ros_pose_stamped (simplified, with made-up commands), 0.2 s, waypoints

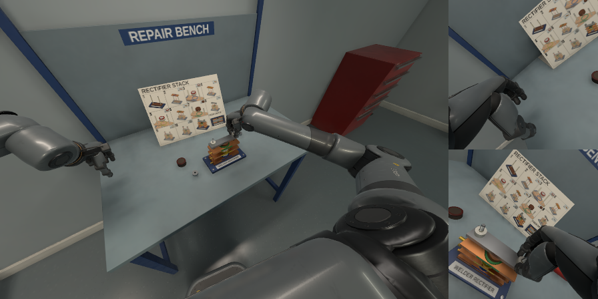R 604 -246 143, 0 0 -100, 98 21 0, 14, tips 17 31 124, 25 61 125, 6 62 124, -14 43 57. L 559 246 172, 1 -1 -100, -99 -13 -1, 53, tips 17 -11 123, 27 -81 125, 6 -81 124, -13 -40 66. Base. Head -20 47. Camera 125 -27 593, 64 -23 -73, -34 -94 0
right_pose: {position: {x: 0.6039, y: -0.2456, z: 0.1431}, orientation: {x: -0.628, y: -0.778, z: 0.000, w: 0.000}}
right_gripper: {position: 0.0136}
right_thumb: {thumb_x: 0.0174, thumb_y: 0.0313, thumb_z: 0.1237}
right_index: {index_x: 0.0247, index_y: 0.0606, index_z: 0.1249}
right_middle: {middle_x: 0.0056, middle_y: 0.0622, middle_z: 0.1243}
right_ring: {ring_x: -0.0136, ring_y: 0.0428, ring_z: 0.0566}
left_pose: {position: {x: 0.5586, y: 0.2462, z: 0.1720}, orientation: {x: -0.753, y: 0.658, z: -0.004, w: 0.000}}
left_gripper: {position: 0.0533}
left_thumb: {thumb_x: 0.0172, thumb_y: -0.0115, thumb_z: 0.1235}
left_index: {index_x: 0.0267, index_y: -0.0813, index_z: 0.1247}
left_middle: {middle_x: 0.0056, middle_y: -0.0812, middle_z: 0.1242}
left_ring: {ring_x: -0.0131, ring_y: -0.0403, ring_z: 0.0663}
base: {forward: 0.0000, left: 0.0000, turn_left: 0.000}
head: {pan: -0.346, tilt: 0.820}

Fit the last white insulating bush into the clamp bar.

right_pose: {position: {x: 0.6039, y: -0.2455, z: 0.1420}, orientation: {x: -0.628, y: -0.778, z: 0.000, w: 0.001}}
right_gripper: {position: 0.0153}
right_thumb: {thumb_x: 0.0171, thumb_y: 0.0308, thumb_z: 0.1235}
right_index: {index_x: 0.0247, index_y: 0.0614, index_z: 0.1249}
right_middle: {middle_x: 0.0056, middle_y: 0.0641, middle_z: 0.1243}
right_ring: {ring_x: -0.0135, ring_y: 0.0413, ring_z: 0.0568}
left_thumb: {thumb_x: 0.0173, thumb_y: -0.0110, thumb_z: 0.1235}
left_index: {index_x: 0.0271, index_y: -0.0818, index_z: 0.1247}
left_middle: {middle_x: 0.0056, middle_y: -0.0819, middle_z: 0.1242}
left_ring: {ring_x: -0.0133, ring_y: -0.0403, ring_z: 0.0659}
head: {pan: -0.343, tilt: 0.820}
